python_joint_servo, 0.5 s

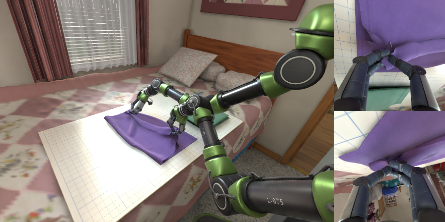R joints 25 39 55 35 -54 -161, 764 -366 57, 31 67 -68, -83 54 15, 0, tips 0 -4 140, 12 8 144, -12 6 144. L joints -58 26 89 -29 -74 -142, 458 -265 83, 14 -9 -99, 94 -30 16, 0, tips 0 5 140, 12 -7 144, -12 -8 144. Torso joints 472. Base. Camera 320 386 614, 24 -82 -53, -94 -33 9
right.servo_j([0.430, 0.678, 0.963, 0.618, -0.938, -2.813])
right.gripper.move(0.000)
right.move_thumb(0.000, -0.004, 0.140)
right.move_index(0.012, 0.008, 0.144)
right.move_middle(-0.012, 0.006, 0.144)
left.servo_j([-1.009, 0.449, 1.562, -0.499, -1.298, -2.477])
left.gripper.move(0.000)
left.move_thumb(0.000, 0.005, 0.140)
left.move_index(0.012, -0.007, 0.144)
left.move_middle(-0.012, -0.008, 0.144)
torso.move(0.472)
base.move(0.000, 0.000, 0.000)

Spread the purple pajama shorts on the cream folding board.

right.servo_j([0.443, 0.679, 0.960, 0.627, -0.943, -2.828])
right.move_thumb(0.000, 0.016, 0.128)
right.move_index(0.012, -0.012, 0.134)
right.move_middle(-0.012, -0.010, 0.135)
left.servo_j([-1.017, 0.452, 1.543, -0.489, -1.278, -2.459])
left.move_thumb(0.000, -0.016, 0.128)
left.move_index(0.012, 0.011, 0.134)
left.move_middle(-0.012, 0.013, 0.133)
